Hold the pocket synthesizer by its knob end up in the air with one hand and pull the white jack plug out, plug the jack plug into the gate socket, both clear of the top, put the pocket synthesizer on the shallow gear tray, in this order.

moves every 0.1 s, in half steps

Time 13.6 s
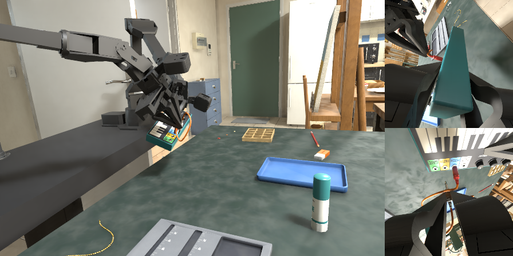C514 R494534398554581525517461590007 L487539417501547412469584545023

hold
hold
hold
R507488499499502502500
R517468501500506500500
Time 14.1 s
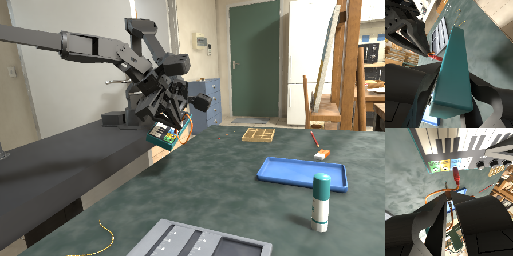C514 R494535398554581525517461590007 L487539417501547412469584545023

R522456509500510500500
R522450520502510501500
R514452534502510501500
R501458544502510501500
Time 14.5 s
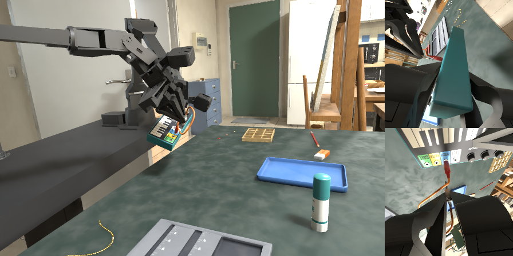C514 R496531400553582521523462590007 L487539417501547412469584545023

R483458545502510501500
R469458539503510499500
R464464530503510499500
R465470522503510499500
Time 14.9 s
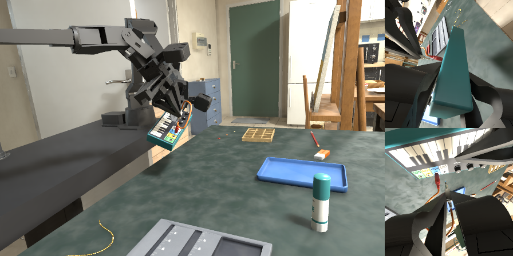C514 R493529406552583518529463588007 L487539417501547412469584545023

R469472511503510499500
R477470503503508499500
R485462500503506497500
hold
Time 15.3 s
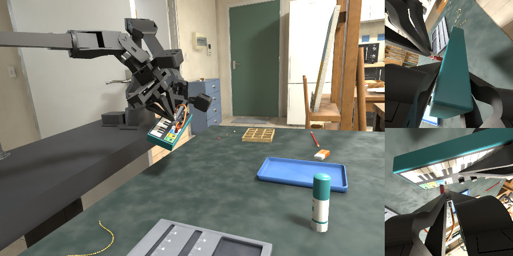C514 R489532407550585514535465587007 L487539417501547412469584545023

hold
hold
R497446492508500492500
R496444483
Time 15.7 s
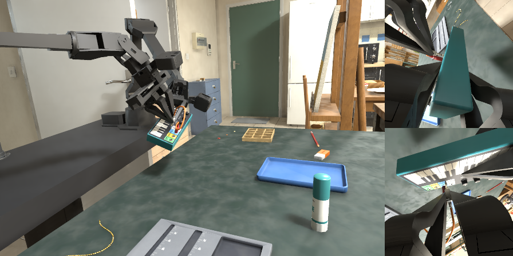C514 R488533406550586513535466587007 L487539417501547412469584545023

R494440472
R492440462
R492442458
R495448459
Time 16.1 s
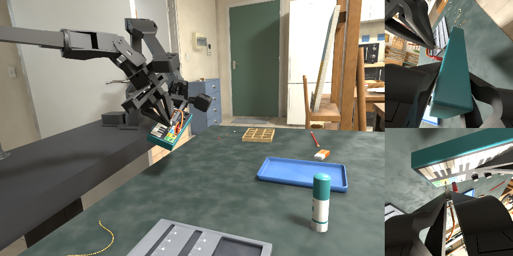C514 R487534401549586514536466587007 L487539417501547412469584545023

R506474466507500494500
R513496473504500495500
R522490483
R525480493506498492500
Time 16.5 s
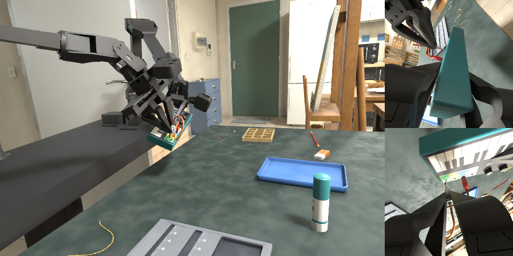C514 R488536397549586514536465587007 L487539417501547412469584545023

R516488498504498495500
R506498502
R501500503503500499500
R499500502
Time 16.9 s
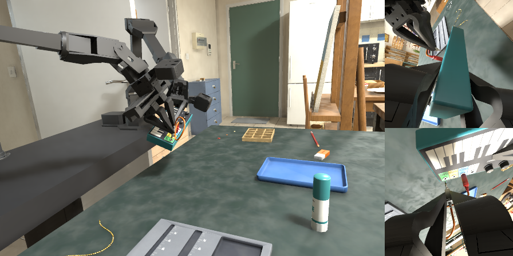C514 R489537397550585515535464587007 L487539417501547412469584545023

hold
hold
R500496504
R500500506
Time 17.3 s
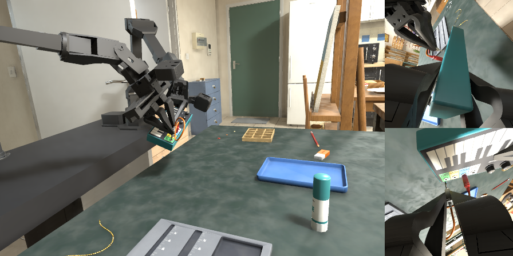C514 R489537397550585515535464587007 L487539417501547412469584545023

R499502508
R498502510
R496502509501498498500
R494506510500498500500
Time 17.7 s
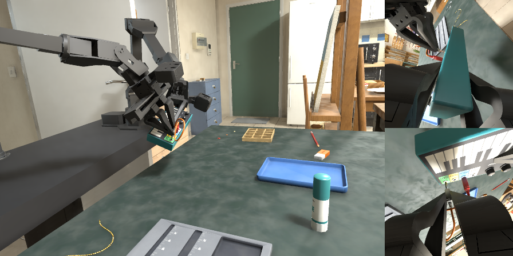C514 R489538398550585516535464586007 L487539417501547412469584545023

hold
hold
R495504507
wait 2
R492508510 L505462493
R488512512503500499500 L503460493491500496500
R484516513 L504456491489500495500
